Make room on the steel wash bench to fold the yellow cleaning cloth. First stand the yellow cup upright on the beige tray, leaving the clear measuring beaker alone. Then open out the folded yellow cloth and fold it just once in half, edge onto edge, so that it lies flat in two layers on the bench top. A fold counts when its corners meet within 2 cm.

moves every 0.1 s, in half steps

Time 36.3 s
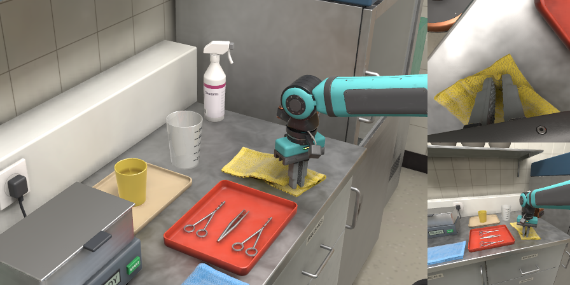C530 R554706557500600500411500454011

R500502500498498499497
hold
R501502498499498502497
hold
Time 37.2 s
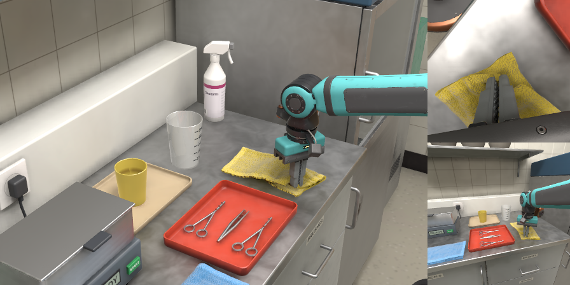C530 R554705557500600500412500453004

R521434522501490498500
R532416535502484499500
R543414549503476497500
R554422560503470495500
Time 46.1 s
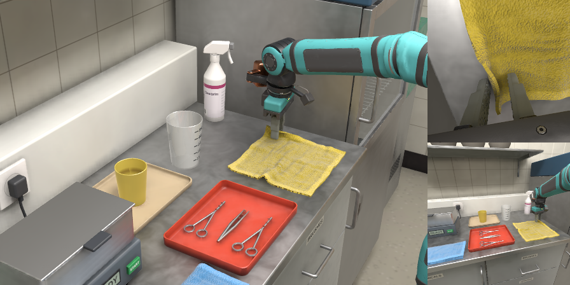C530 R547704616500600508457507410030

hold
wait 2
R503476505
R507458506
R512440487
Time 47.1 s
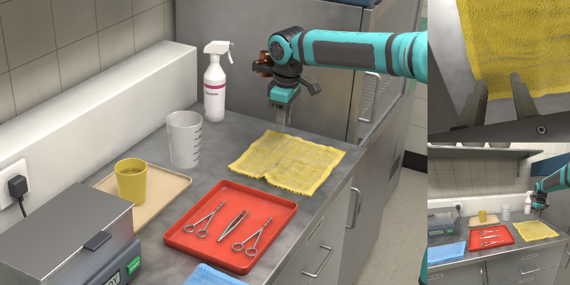C530 R550694607501600506455506411030

R520498361496504501500
R520498361494504500500
R522498361494504500500
R523498359494506500500
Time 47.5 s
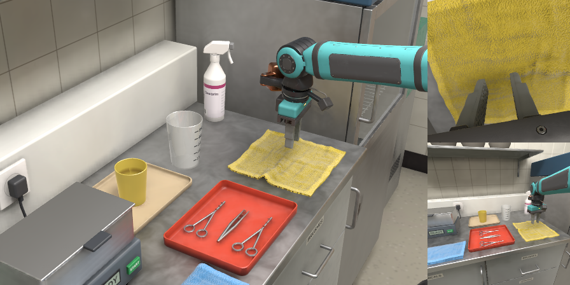C530 R554694584501600504453504412030

R522500361494506500500
R520508369
R519518383496504501500
R515528405496504501500
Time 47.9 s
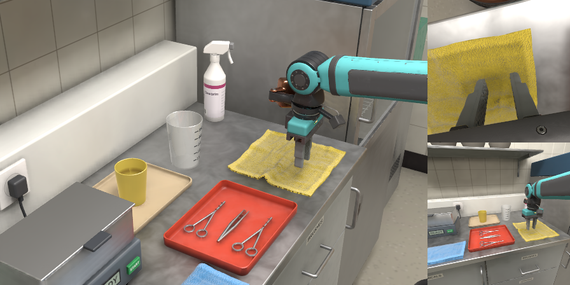C530 R557695563501600502450502413030

R513534427
R507526456
R504514478498500501500
hold
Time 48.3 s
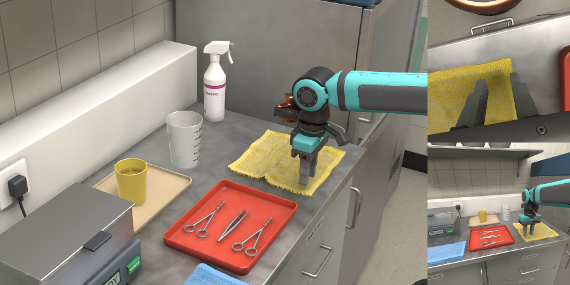C530 R559700554500600501449501414030

hold
hold
R497512495
R492524492
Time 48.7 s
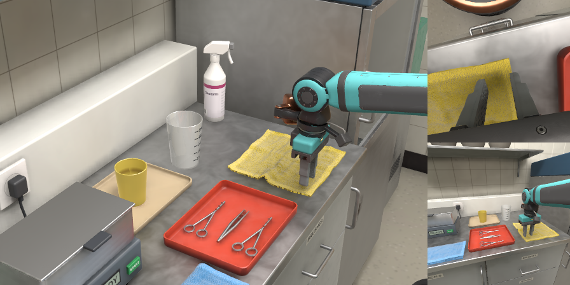C530 R559700553500600500449500414030

R492532492
R494530492
R497526495
R499522498
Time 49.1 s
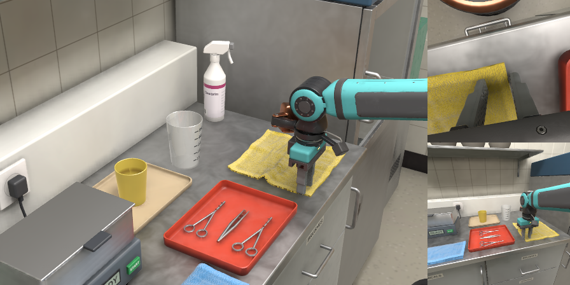C530 R558706552500600500449500414030

R501514498
hold
hold
R502500501500500500497
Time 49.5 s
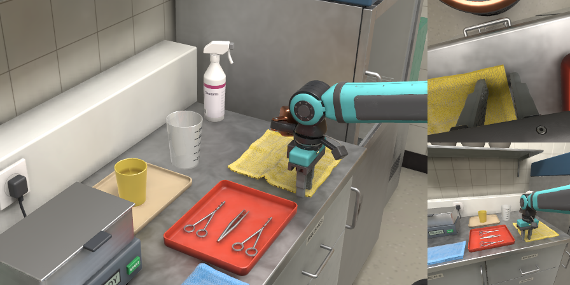C530 R558707552500600500449500414030

hold
R500500500500500500497
hold
R501500498500500500497
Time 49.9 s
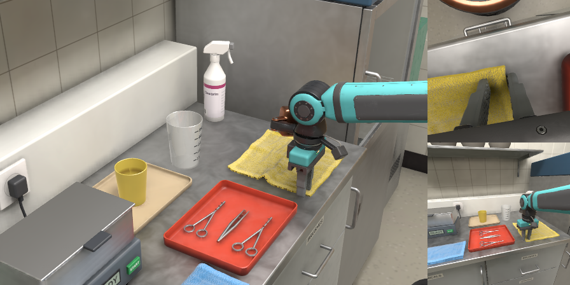C530 R557707552500600500449500414024

hold
R502500499500500500497
hold
R502500499499500502497
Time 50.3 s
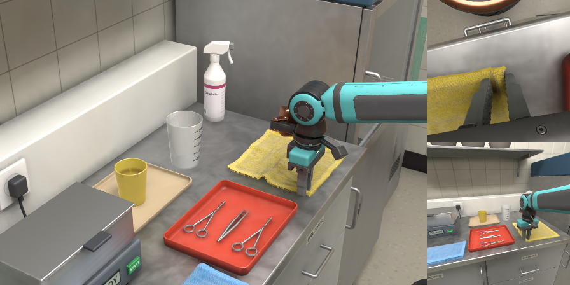C530 R558707552500600500449501414019

hold
R501500498499500502497
hold
R501500498500500500497
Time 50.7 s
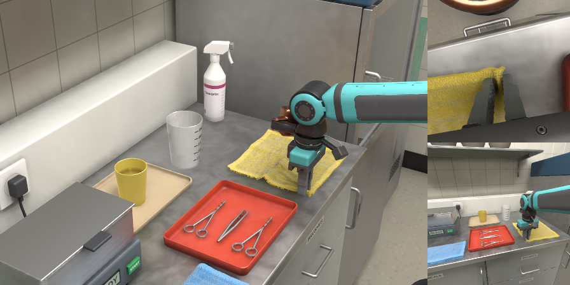C530 R558707552500600500449500414013

hold
R501500498500500500497
hold
R502500501500500500497
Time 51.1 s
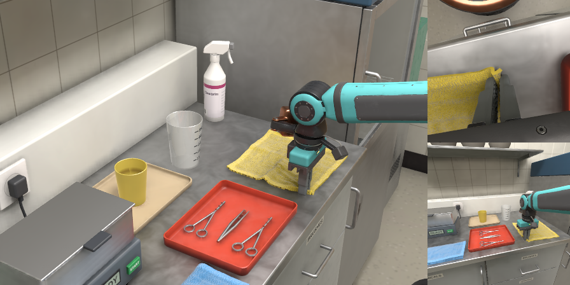C530 R557707552500600500449500414005

hold
hold
hold
R503478503
R508456510500500500507
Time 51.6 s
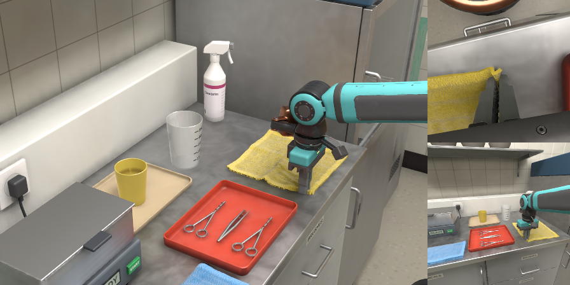C530 R558707552500600500449500414004

R517428523
R525414538500500500507
R536412553
R542418567500498500500
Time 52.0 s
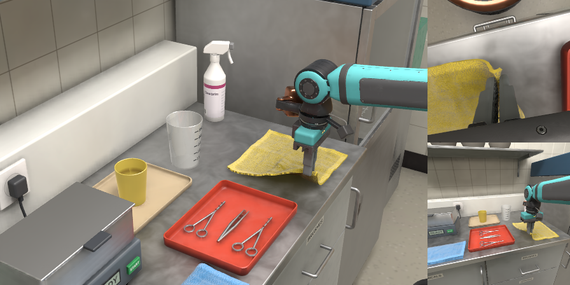C530 R561695557499600500449500414004

R551436580
R555454589501496498500
R560480594
R561502597
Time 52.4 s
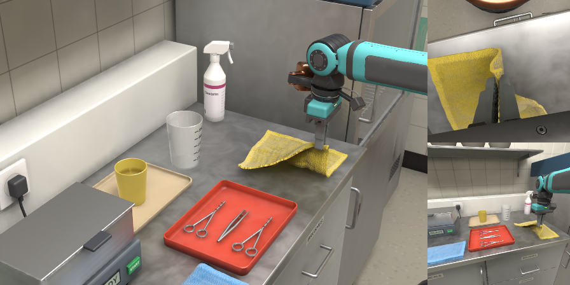C530 R569686571499600499451499413004

R560526593501498498500
R554542585
R544548568
R533544548502498501500
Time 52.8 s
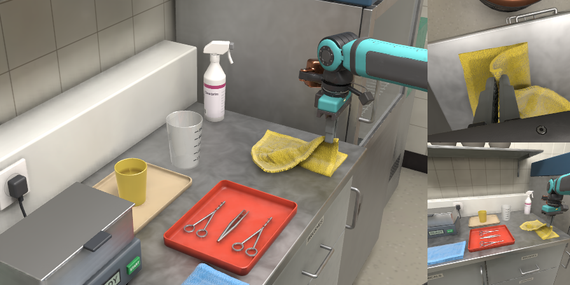C530 R577691586500600499451499413004

R520530526
hold
hold
hold
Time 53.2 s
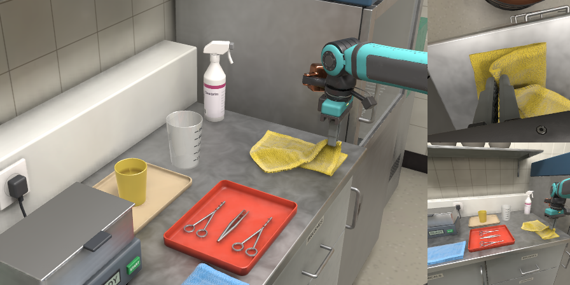C530 R580695589500600500452500412004

hold
R508508502
R515520506
R519530507
R519534507
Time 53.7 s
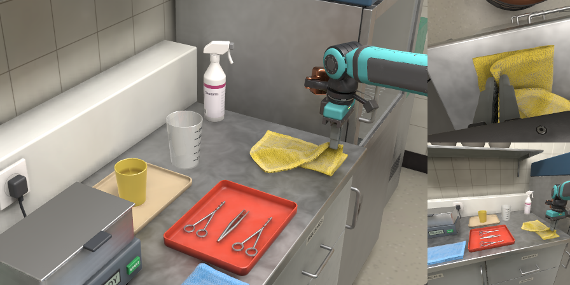C530 R582699590499600500452499412004

R515534504
R512530503
hold
R504508499501500498526
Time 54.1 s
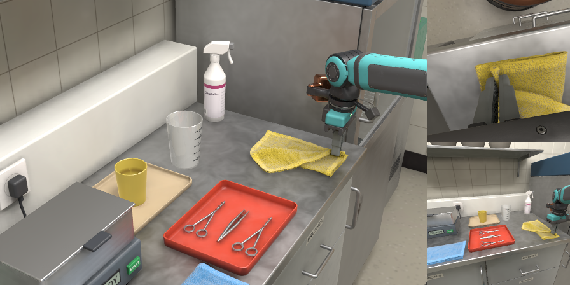C530 R583704591500600500452500412006

hold
hold
hold
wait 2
R505480503
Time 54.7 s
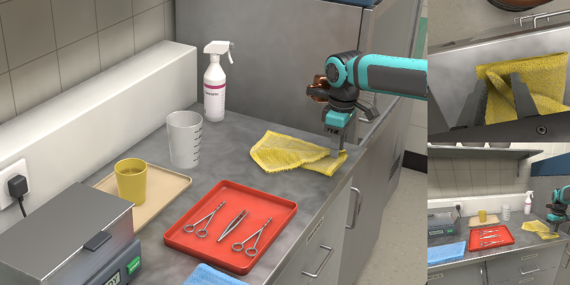C530 R583704591500600500452500412030

R504464507499498502500
R495452505499490502500
R478456496500480500500
R460470485500468500500
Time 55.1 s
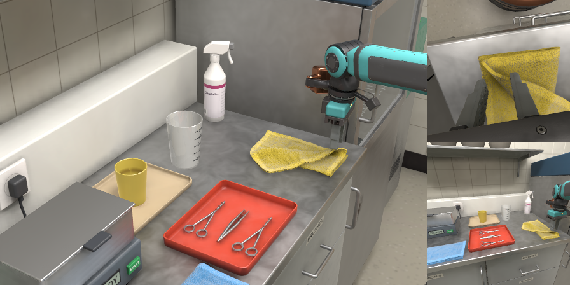C530 R582697591500600500458500409030

R450484477500462500500
R443494473500458500500
R440496470500456500500
R440498470500456500500
